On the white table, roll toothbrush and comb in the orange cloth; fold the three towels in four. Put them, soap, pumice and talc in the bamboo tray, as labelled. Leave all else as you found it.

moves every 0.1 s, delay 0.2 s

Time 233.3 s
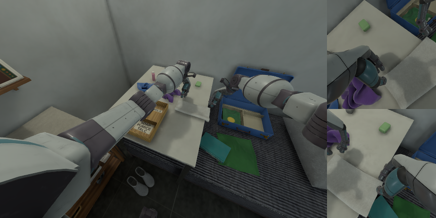C549 R596660398460584464515545588023t521536653i530580654m506580655e622565286 L543658425480589459447455428022t521463653i530421655m506420654e474599337 E522549

R506488493512491496500 L496487497509503495500
R506488492513490496500 L495487497509504495500
R506490490514490495500e524490476 L495487496510504494500
R506489491514490495500 L496487496510503494500
R506489490514490495500 L495488496510503494500
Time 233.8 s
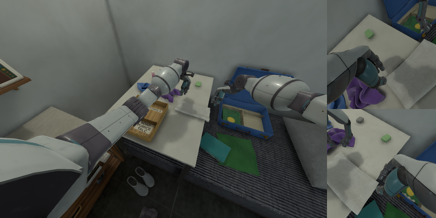C549 R600655396470592475505527596023t521536653i530580654m506580655e633561277 L542651425485595473440469426022t521463653i530421655m506420654e463608335 E522549

R506490491513490495500 L495487496510504494500
R506491491513491496500 L495489496509504495500
R503494495508494498500 L497493498505502497500
L499498500
hold
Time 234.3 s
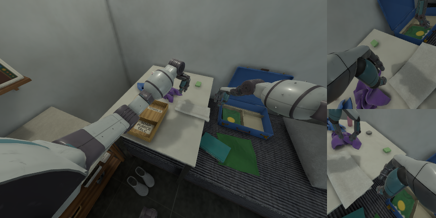C549 R604649392483599497488501599023t521536653i530580654m506580655e645557263 L540644424494600493433491426022t521463653i530421655m506420654e450617329 E522549

hold
R500500500 L500501500500500500500
hold
R500498499
hold
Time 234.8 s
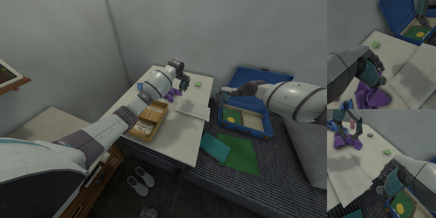C549 R603649392483598497487500599023t521536653i530580654m506580655e645558263 L539644424494600494433491426022t521463653i530421655m506420654e450617329 E522549

R500499500
hold
hold
hold
R502505495506496500500t500496500i500504500m500504499 L489492504498499500500
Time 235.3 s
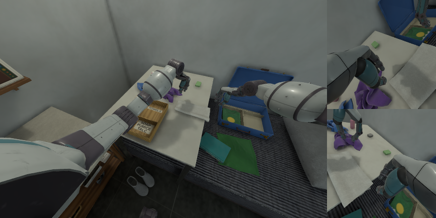C549 R603648392483598497487500599023t521536653i530580654m506580655e645557263 L539644424494600494433491426022t521463653i530421655m506420654e450617329 E522549

R504509491512491499500t500492500i500508500m500508499e511513480 L478484509496498500500
R507512487514489499500t500489500i500510500m500510500e512519474 L472479511495497500500
R506510489514489500500t500491500i500509500m500509500e510525474 L473479510495498500500
R506511489514490500500 L472479511495498500500
R506513489514490500500m500503500 L473482510494498500500
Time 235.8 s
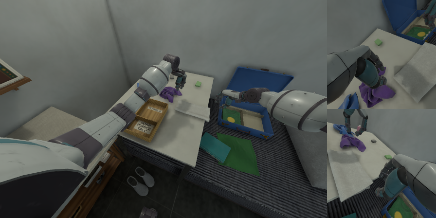C549 R605652388483598513473483595043t521526653i530590654m506590654e649564254 L529636428495599487435487425022t521463653i530421655m506420654e446613332 E522549

R506512489514489500500 L473480511495497500500
R506512489514489501500 L472480511495497501500
R505513489513490501500 L472483509494497501500
R505513490513491501500 L469483509495497500500e487484509
R504512491513491502500 L466487508495497500500
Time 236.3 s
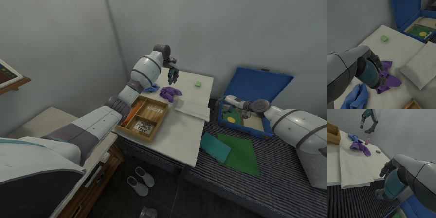C549 R608657384479593531457462582048t521524653i530592654m506593654e650582241 L516627431495598479438480424022t521463653i530421655m506420654e442607336 E522549

R501513491512491502500 L464488508495498500500
R501513493511491503500 L461490507495498500500
R499512494511492504500 L459492506495497500500
R499513494511493504500 L456495504494497499500
R496513495510493505500 L455497504494497499500
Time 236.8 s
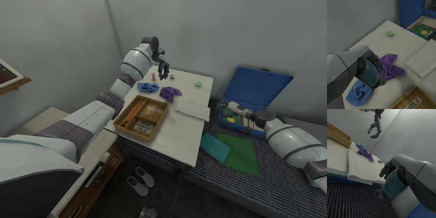C549 R609663380469582548447443562048t521524653i530592654m506593654e640608231 L495620435497595469442473423022t521463653i530421655m506420654e432600339 E522549

R495512497509493506500 L452498504495497499500
R494512497508494506500 L450500503495497499500
R495512497508494505500 L449501502495497499500
R495511498508494505500e477518512 L449501502495497499500
R494511498508494506500e476517515 L449500502495497499500
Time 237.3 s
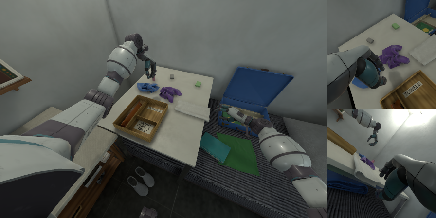C549 R606668378455569557446429545048t521524653i530592654m506593654e630620233 L469619436502592460446467423022t521463653i530421655m506420654e420597338 E522549

R494512497507494506500e476515518 L449500502495497500500
R494512498507493506500e475512521 L449500502495497500500
R494512498507493506500 L449500502495497499500
R494513498508494505500 L449502503495497499500
R495509499507494505500 L453500503495497499500
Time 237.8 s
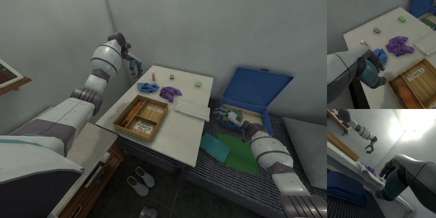C549 R603673377443556560450418529048t521524653i530592654m506593654e619626240 L445619437505588453449462423022t521463653i530421655m506420654e411593338 E522549

R496506500504496503500 L470499501
hold
hold
hold
hold
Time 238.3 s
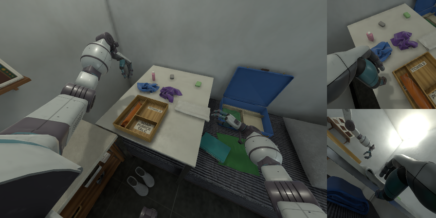C549 R601676377436548560454414519048t521524653i530592654m506593654e612626251 L430619437508585448451458423022t521463653i530421655m506420654e405588338 E522549

hold
R499501500
R499501501
L500500500
hold
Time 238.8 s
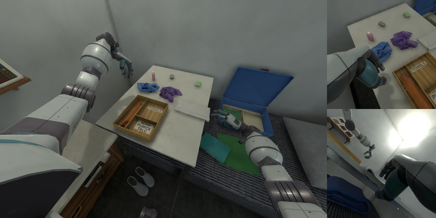C549 R601676377436548560453414519048t521524653i530592654m506593654e612626251 L430619437508585449451458423022t521463653i530421655m506420654e405588338 E522549

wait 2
R494501504t500497500i500503500m500503500
R488502508
R484502510t500497500
R484501510
R484500509
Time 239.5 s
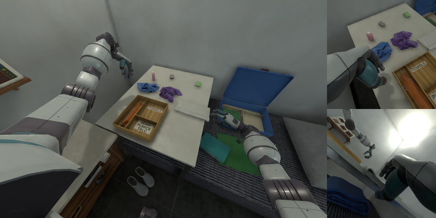C549 R598676378436548560453414519052t521522653i530594654m506595654e610626252 L429619437508585449451458423022t521463653i530421655m506420654e405588338 E522549

R484500508
R484500507
R485500507
R490500504
hold
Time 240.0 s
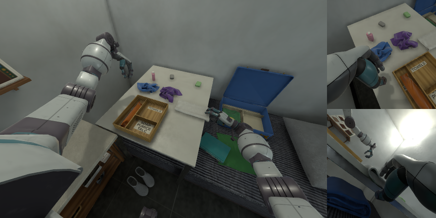C549 R589677383436548560453414519054t521521653i530595654m506595654e606628254 L430619437508585449451458423022t521463653i530421655m506420654e405588338 E522549

hold
hold
hold
hold
R499499501t500504500i500497500m500497500
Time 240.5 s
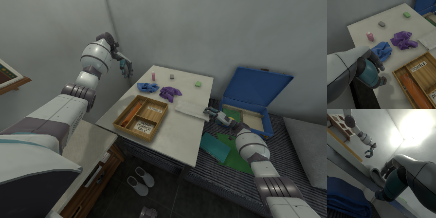C549 R587677384436548560453414519054t521521653i530595654m506595654e605629254 L430619437508585449451458423022t521463653i530421655m506420654e405588338 E522549

Rt500505500i500496500m500496500
R499499501t500505500i500496500m500496500
R499499501t500504500i500496500m500496500
R500498500t500503500i500496500m500496500
Rt500503500i500496500m500496500
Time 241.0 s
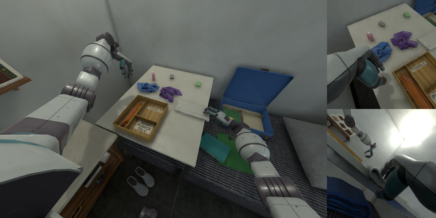C549 R587676384436548560453414519045t521526653i530591654m506591654e605629254 L430619437508585449451458423022t521463653i530421655m506420654e405588338 E522549

R501498499t500503500i500496500m500496500
R501498500t500503500i500496500m500496500
R502498500t500503500i500496500m500496500
R502498499t500503500i500496500m500496500
Rt500504500i500496500m500496500
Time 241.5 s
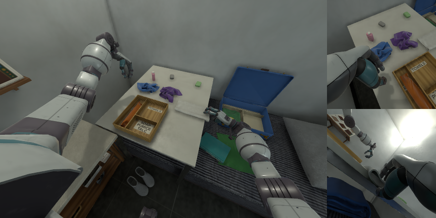C549 R587675384436548560453414519035t521530653i530585654m506585654e606629254 L430619437508585449451458423022t521463653i530421655m506420654e405588338 E522549

R501499499i500496500m500496500
R501498500t500504500i500496500m500496500
R502498500t500504500i500495500m500496500
R501498499t500504500i500495500m500496500
R501498499t500504500i500495500m500496500
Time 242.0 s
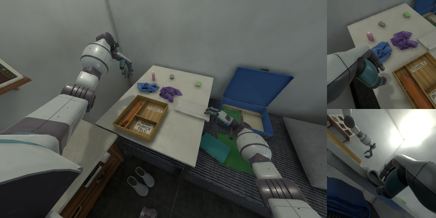C549 R588674384436548560453414519024t522535653i530580655m506579654e607629253 L430619437508585449451458423022t521463653i530421655m506420654e405588338 E522549

R501498499t500504500i500494500m500496500
R502498500t500504500i500494500m500496500
R502499499t500504500i500494499m500496500
R501499499t500504500i500493499m500496500
R501499499t500504500i499493499m500495500
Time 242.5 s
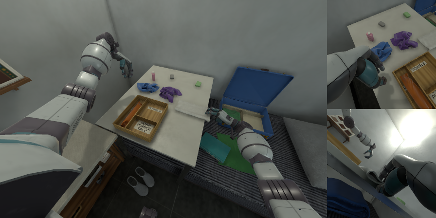C549 R589673384436548560453414519012t522541653i530573655m506573654e607629252 L430619437508585449451458423022t521463653i530421655m506420654e405588338 E522549

R501498500t499504500m500495500
R501499500t500505500i500493499m500495500
Rt500506500i500498499m500495500
Rt500507500m500494500
Rt500502499m500493499
